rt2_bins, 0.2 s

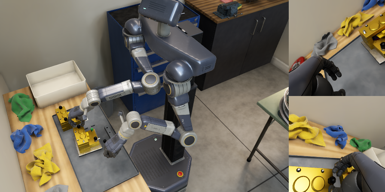R 517 -72 125, -1 0 -100, 82 -57 0, 28, tips 15 25 124, 23 68 125, 7 68 125, -10 40 65, -22 40 58. L 416 189 123, 0 0 -100, -100 0 0, 28, tips 15 -25 124, 23 -68 126, 6 -68 126, -10 -40 66, -22 -39 60. Base. Camera 638 915 1272, -34 -62 -71, -88 48 0

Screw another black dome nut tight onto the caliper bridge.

0 128 128 128 128 129 177 181 128 128 128 128 128 128 128 128 128 128 128 128 128 128 128 128 128 128 128 128 128 180 128 128 128 128 128 128 128 128 128 128 128 128 128 128 128 128 128 128
